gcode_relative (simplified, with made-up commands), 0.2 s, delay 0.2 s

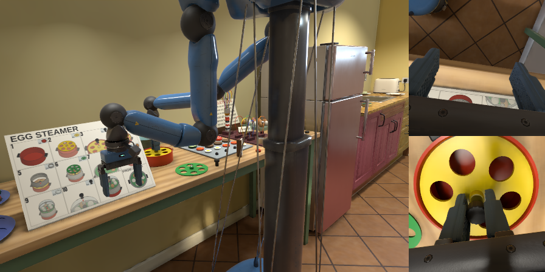R 515 189 77, 0 0 -100, 100 -4 0, 23. L 122 513 107, 0 1 -100, 0 100 1, 94. Base. Camera -616 765 446, 76 -60 -25, -63 -78 -5

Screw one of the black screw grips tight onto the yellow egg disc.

T1 G91 G1 X0.0 Y0.0 Z0.0 A0.0 B0.0 C0.0 S41.3
